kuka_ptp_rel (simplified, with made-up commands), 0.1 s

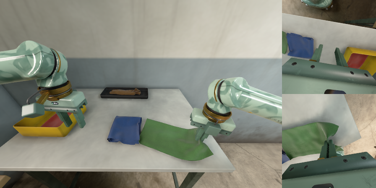R joints 98 56 -72 124 137 -125 -47, 451 -230 903, 2 3 -100, -37 -93 -3, 3. L joints 134 54 -100 118 149 -115 97, 455 232 981, 0 0 -100, 9 100 0, 41. Torso joints 189. Base. Head 0 32. Camera 226 0 1243, 85 0 -52, 0 -100 0

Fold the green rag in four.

R: PTP_REL {A1 2.30, A2 -2.23, A3 -1.56, A4 -1.69, A5 2.25, A6 -1.46, A7 1.78}
R: GRIP(0.0)
